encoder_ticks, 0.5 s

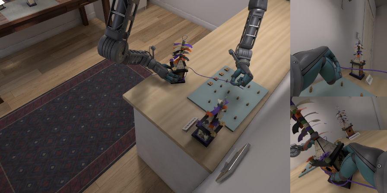R joints 10 40 -111 92 -81 -81 -162, 176 -92 845, 50 76 -41, 85 -52 8, 61, tips 16 9 125, 22 86 126, 4 84 125, -13 83 122. L joints 55 28 -116 72 -113 -41 -143, 485 -26 927, 3 -84 -54, -76 33 -56, 0, tips 17 -39 106, 20 -48 107, 7 -45 63, -10 -43 56. Torso joints 537. Base. Camera 605 -775 1612, -44 44 -79, 70 72 1
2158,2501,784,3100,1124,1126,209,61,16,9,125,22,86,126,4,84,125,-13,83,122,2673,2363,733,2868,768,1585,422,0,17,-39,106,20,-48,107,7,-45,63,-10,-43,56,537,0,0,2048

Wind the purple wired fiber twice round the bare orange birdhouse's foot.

2158,2501,785,3104,1125,1126,207,46,19,59,109,21,54,120,4,66,122,-13,77,121,2714,2559,649,3023,720,1597,450,0,18,-48,102,21,-41,102,7,-45,63,-10,-43,56,536,0,0,2048
